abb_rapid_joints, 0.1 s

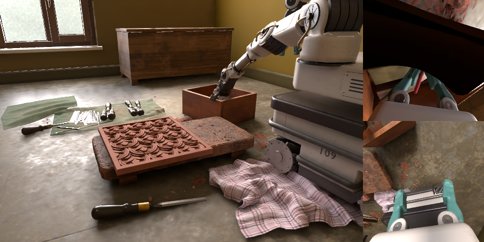R joints -14 16 -3 116 1 48 10, 417 -108 347, 0 0 -100, 0 -100 0, 72. L joints -22 97 -30 36 36 25 102, 668 68 73, 47 1 -88, 87 16 46, 8. Torso joints 24. Camera -360 810 457, 83 -44 -35, -47 -88 -1
T_ROB_R: MoveAbsJ [-14.3,15.8,-3.4,116.2,1.2,48.0,10.2], vmax, fine, tool0;
T_ROB_R: g_MoveTo 72.0;
T_ROB_L: MoveAbsJ [-22.5,97.0,-29.7,35.8,35.7,24.9,102.3], vmax, fine, tool0;
T_ROB_L: g_MoveTo 7.6;
Set_torso [24.3];

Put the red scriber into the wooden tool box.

T_ROB_L: MoveAbsJ [-22.4,97.1,-29.8,35.5,35.7,25.0,102.4], vmax, fine, tool0;
T_ROB_L: g_MoveTo 5.8;
